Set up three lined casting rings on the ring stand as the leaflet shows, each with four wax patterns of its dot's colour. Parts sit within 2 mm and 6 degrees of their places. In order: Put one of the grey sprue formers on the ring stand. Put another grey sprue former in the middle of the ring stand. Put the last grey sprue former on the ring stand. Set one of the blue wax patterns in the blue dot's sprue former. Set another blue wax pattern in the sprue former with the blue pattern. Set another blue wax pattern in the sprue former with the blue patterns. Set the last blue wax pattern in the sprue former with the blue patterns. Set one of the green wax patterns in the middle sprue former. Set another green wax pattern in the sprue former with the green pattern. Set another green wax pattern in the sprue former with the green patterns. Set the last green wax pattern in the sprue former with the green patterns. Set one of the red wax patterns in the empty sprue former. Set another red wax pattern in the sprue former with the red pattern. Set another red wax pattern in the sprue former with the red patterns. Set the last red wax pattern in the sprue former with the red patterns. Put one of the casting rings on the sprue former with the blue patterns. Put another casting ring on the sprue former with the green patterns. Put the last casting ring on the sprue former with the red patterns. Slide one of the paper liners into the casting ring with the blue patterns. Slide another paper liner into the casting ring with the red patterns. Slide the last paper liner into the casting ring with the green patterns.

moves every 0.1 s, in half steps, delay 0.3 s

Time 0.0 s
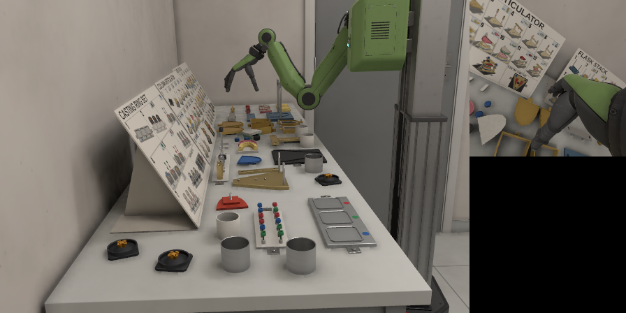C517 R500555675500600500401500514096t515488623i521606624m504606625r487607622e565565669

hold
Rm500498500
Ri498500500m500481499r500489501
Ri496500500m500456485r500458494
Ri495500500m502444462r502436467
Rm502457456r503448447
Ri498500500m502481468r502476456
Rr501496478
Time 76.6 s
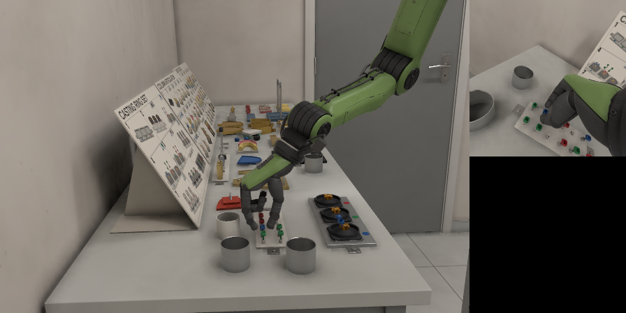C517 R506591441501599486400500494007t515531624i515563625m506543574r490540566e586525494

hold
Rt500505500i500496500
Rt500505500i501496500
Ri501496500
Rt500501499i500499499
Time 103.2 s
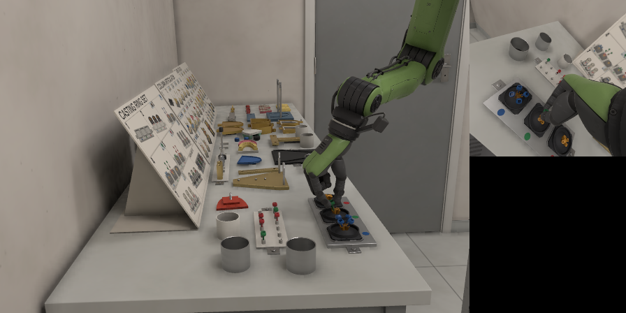C517 R543587455522597510404524484000t515536625i516556626m506544566r490541559e606522508

R500502500
R502504500500498500500
R502506500
hold
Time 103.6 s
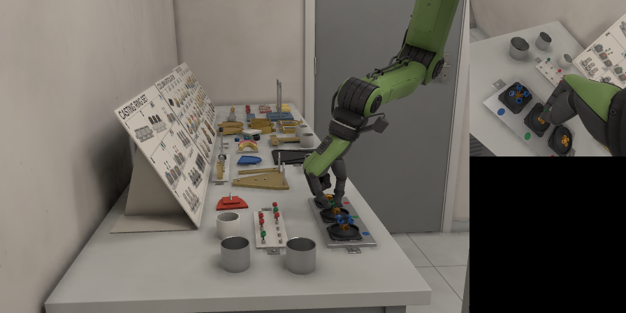C517 R543587455522597510404524484000t516536625i516556626m507544566r490542558e606522508

hold
R500500500
hold
hold
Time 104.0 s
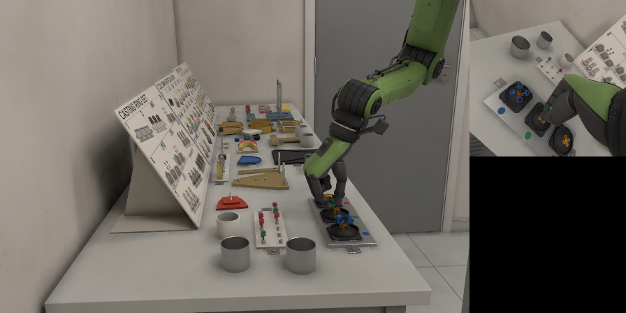C517 R543588455522597510404524483000t516536625i516556626m507545566r490542558e606522508

Rt500504499i500497499
Rt500499500i500499500
Rt500498500i500501500
Rt500497500i500502500
Rt500497500i499504500
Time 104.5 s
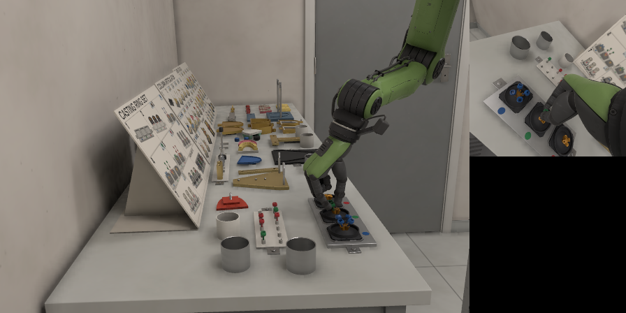C517 R543588455522597510404524483000t516536625i516557626m507545566r490542558e606522508

Rt500496500i499506500m500500502r500499502
Rt500498500m500499505r500499505
Rr500499506
Rm500501503r500499505
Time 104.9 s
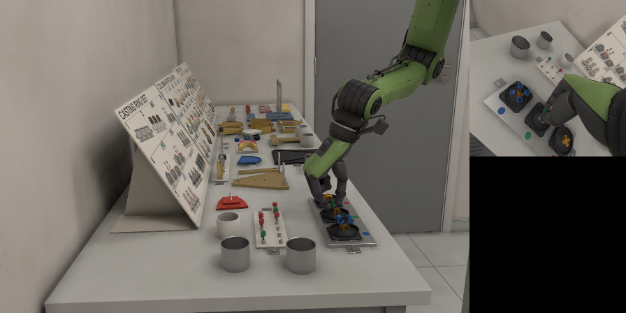C517 R543588455522597510404524483005t516532625i516559626m507545566r490542558e606522508

Rm500500502r500499504
R496488498500502502500t499500500m500499503
R489466493498504504500m500499503
R466454497495506512500
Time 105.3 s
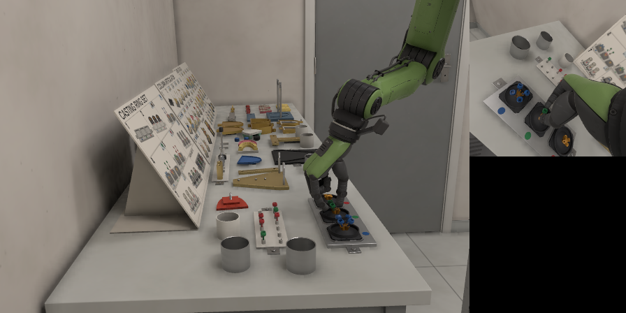C517 R543588455522597510404524483008t516531625i515563626m507544571r490540564e606522508

R437460508492508519500
R413476522490510523500
R403496531488512523500
R410520533488512519500
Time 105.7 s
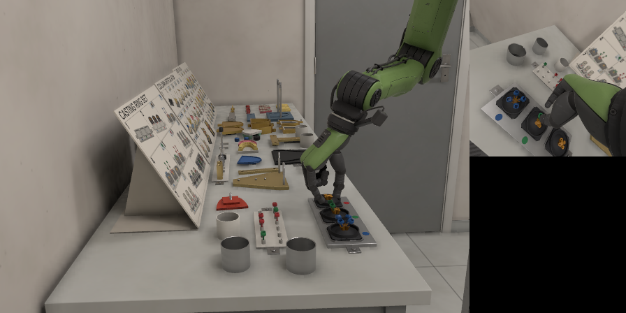C517 R538581455517598507403518486008t515530625i515563626m507543574r490540566e602520512

R427544529487512513500
R452554519489508507500
R477548510494500503500
R494534503
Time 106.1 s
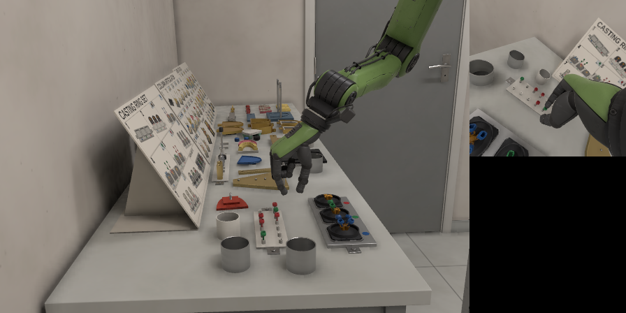C517 R519582460503600497400502493008t515531625i515563626m507543574r490540566e592517515

R500514502
hold
hold
hold
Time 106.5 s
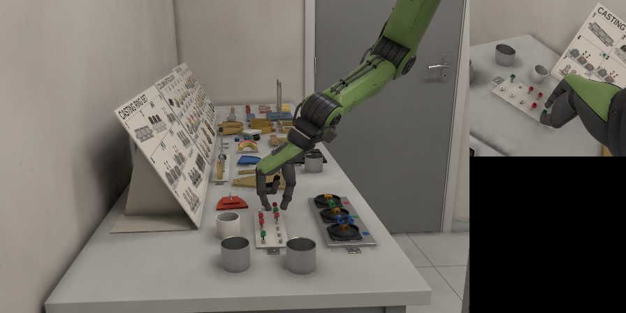C517 R514591462501600493400500495008t515531625i515563626m507543574r490540566e592518513

hold
Rt500505500i501493500
Rt500506500
Rt500506499i501492499
Rt500506499i501492499
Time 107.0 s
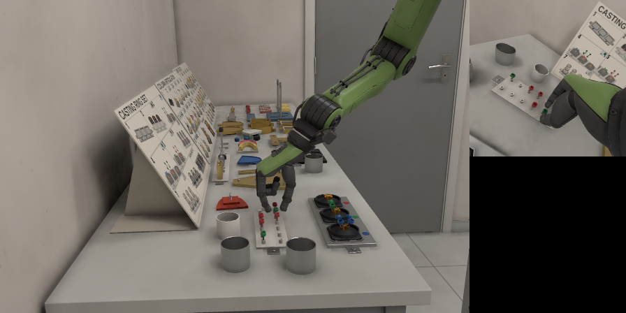C517 R514591462500600493400500494007t515531625i515562626m507543574r490540566e592518513

Rt501503499i501495499
Rt501507498i501492497m500500498r500501498
R500496500i501492497m500500497r500500497
R502478498502498502500t501509497i501491497m500500497
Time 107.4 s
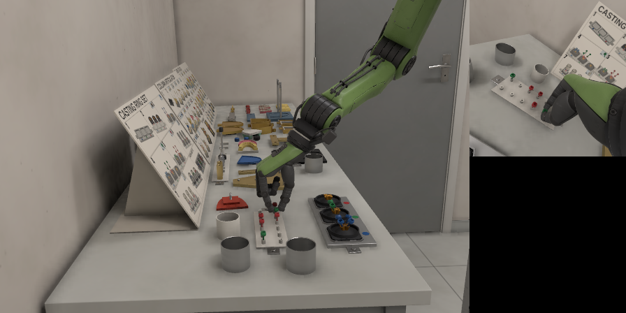C517 R514591462500600493400500494000t515535625i516557627m507543574r490540566e592518513

R508458497506492505500t501508498m500500497r500500497
R529448491511472507500m500500497r500500497
R554452483519454508500
R577462477521444508500m500500497r500501497
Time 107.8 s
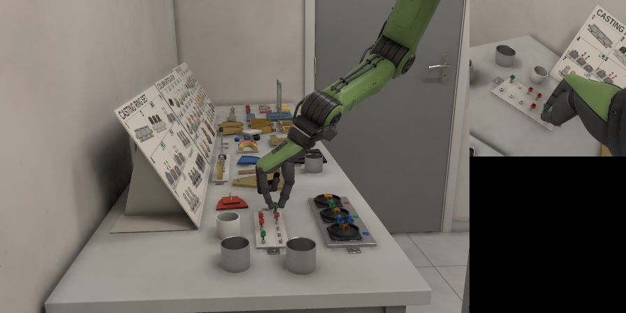C517 R514588462500600494400499493000t515536624i516556626m507544571r490540563e591518514

R591472473519440508500
R601482472517438510500
R605492472517440510500m500501498r500501499
R599510478517446510500
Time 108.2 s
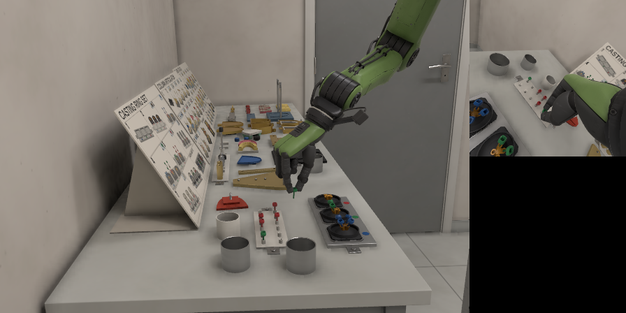C517 R529578458492599507411497455000t515535625i516556626m507544567r490541559e600514522

R584528484517454510500
R551538495512472505500
R516538504506488503500
R499524506
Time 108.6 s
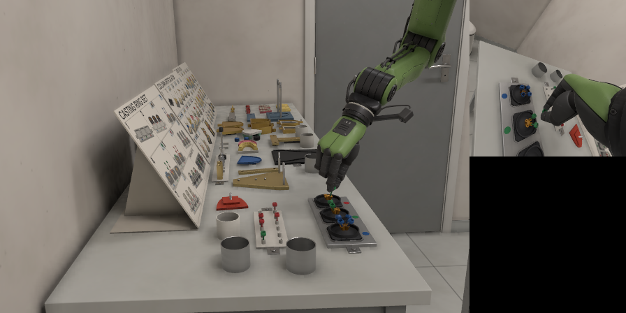C517 R548579454480597515436499423000t515535625i516556626m507545565r490542558e617514521

R500510502
R502502500
hold
hold
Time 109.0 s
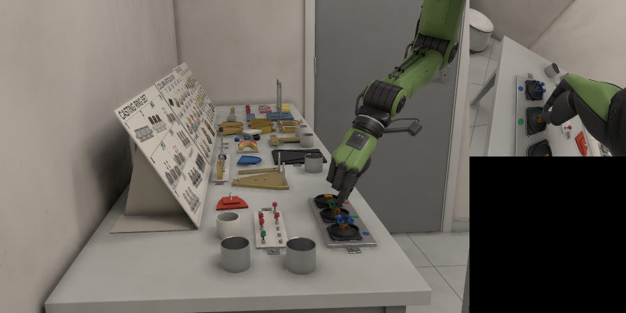C517 R549584455478596516440500420000t515535625i516555626m507545565r490542558e619514519

hold
R498502500
R498506502
R498506502
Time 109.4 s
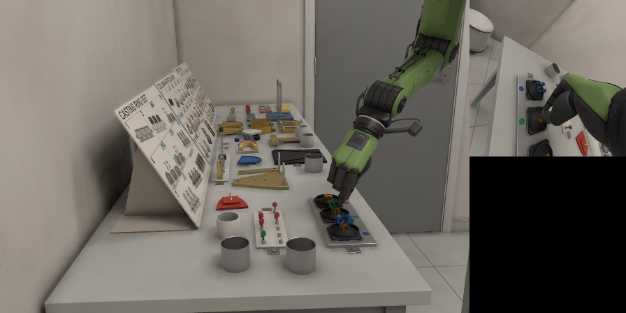C517 R549584454478596516440500420000t515535625i516555626m507545565r490542558e619514519

R498506500
R498506500
R498506502500502500500
hold
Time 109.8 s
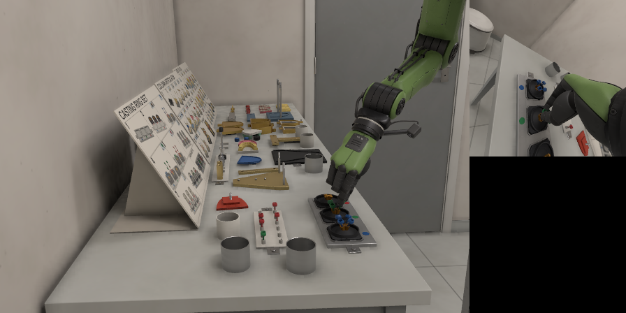C517 R549586455478596516440500420000t515535625i516555626m507545565r490542558e619515519

R500500500500500500500
hold
hold
R500502500
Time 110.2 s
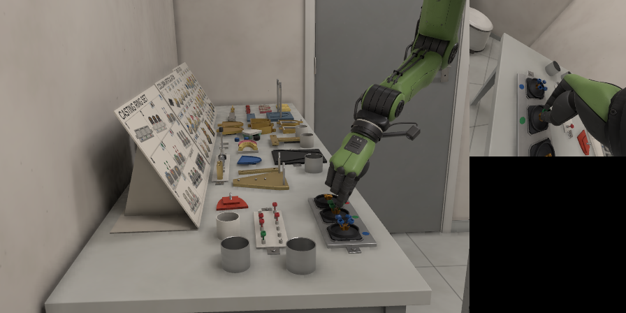C517 R549586455478596516440500420000t515535625i516556626m507545565r490542558e619515518

R498506502
hold
R498504500
R500502500
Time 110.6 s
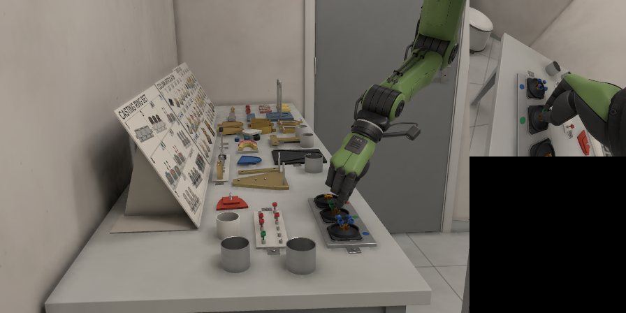C517 R549587455478596517440500420000t515535625i516556626m507545565r490542558e619515518

hold
hold
hold
Rt501504499i501496499
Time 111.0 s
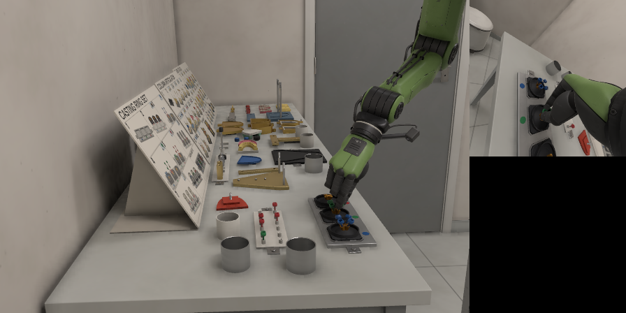C517 R549587455478596516440500420000t515535625i516556626m507545565r490542558e619515518

Rt500499500i500499500
Rt500498500i500501500
Rt500497500i500502500
Rt500497500i499504500
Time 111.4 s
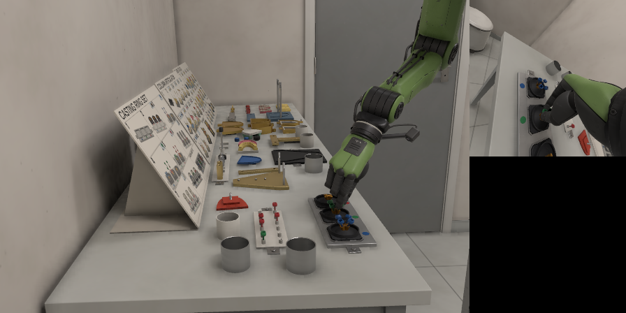C517 R549587455478596516440500420001t515535625i516556626m507545565r490542558e619515518

Rt500495500i499507500m500500502r500499502
Rt500498499i499505499m500501503r500499505
Rm500499506r500499505
Rt500501500m499499505r500499505
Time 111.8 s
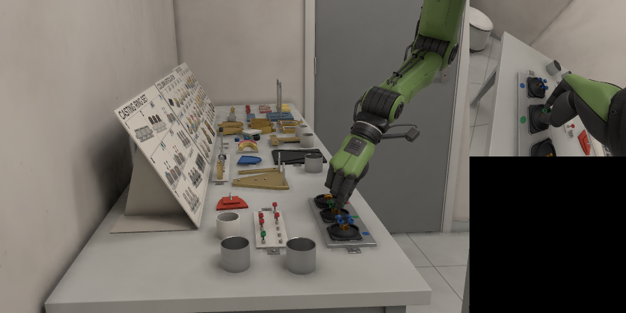C517 R549588455478596517440500420006t515531625i515560626m507545566r490542558e619515518

Rm499499503
R502488496498502500500m500500502r500500502
R505468490m500500502r500500501
R488458481492510497500r500500501
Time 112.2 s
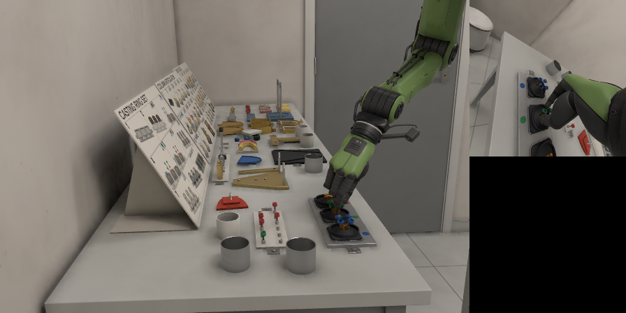C517 R549588455478596517440500420008t515530624i515563625m506544571r490540565e619515518

R455460467484526494500m500500502
R426472458480536494500
R408486459479540492500
R401496460479544490500
